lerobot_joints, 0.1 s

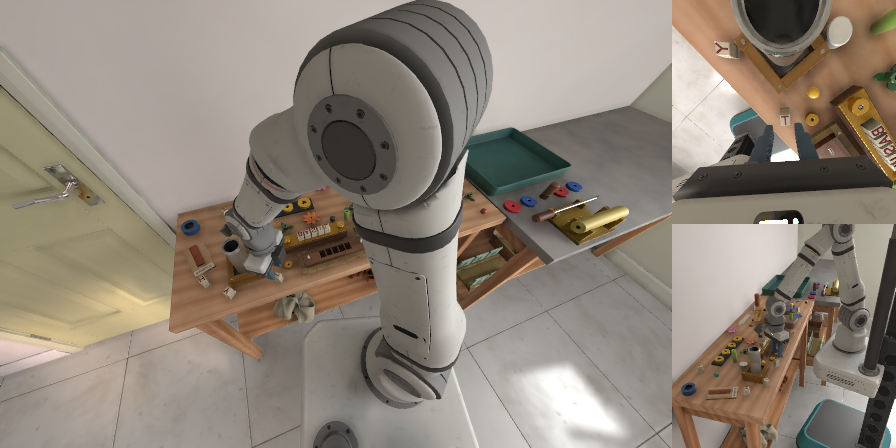R joints -51 13 131 0 36 -20, 296 293 74, 0 0 -100, 95 -32 0, 29. Torso joints 443. Base. Camera -2 145 647, 61 -4 -79, -7 -100 0
{"j1.pos": -51.2, "j2.pos": 13.3, "j3.pos": 130.6, "j4.pos": 0.0, "j5.pos": 36.2, "j6.pos": -20.2, "grip.pos": 27, "t1.pos": 443.3, "forward.pos": 0.0, "left.pos": 0.0, "turn_left.pos": 0.0}

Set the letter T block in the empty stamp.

{"j1.pos": -50.9, "j2.pos": 15.2, "j3.pos": 130.4, "j4.pos": 0.0, "j5.pos": 34.6, "j6.pos": -20.6, "grip.pos": 27, "t1.pos": 443.2, "forward.pos": 0.0, "left.pos": 0.0, "turn_left.pos": 0.0}
